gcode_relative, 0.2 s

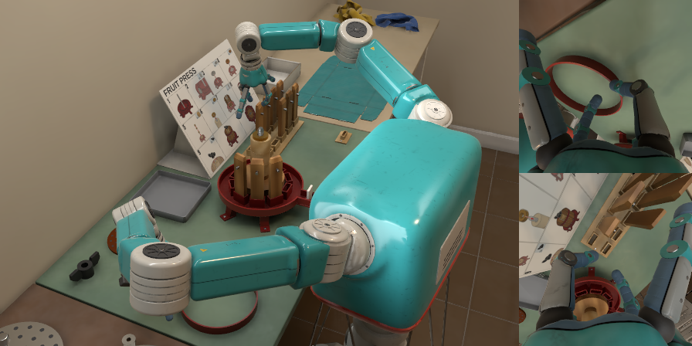R 566 -249 977, 0 -20 -98, -100 -3 1, 31, tips 0 -22 123, 96 0 109, 0 22 123, -96 0 109. L 369 352 833, -29 -18 -94, 79 52 -34, 20, tips 0 17 123, 96 0 108, 0 -16 123, -93 0 111. Base. Camera -257 950 1760, 45 -67 -59, -83 -56 0

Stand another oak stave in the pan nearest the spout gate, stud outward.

T1 G91 G1 X14.8 Y-30.0 Z-6.9 A-0.2 B-0.2 C6.5 S31.2
T2 G91 G1 X0.0 Y0.0 Z0.0 A0.0 B0.0 C0.0 S19.6
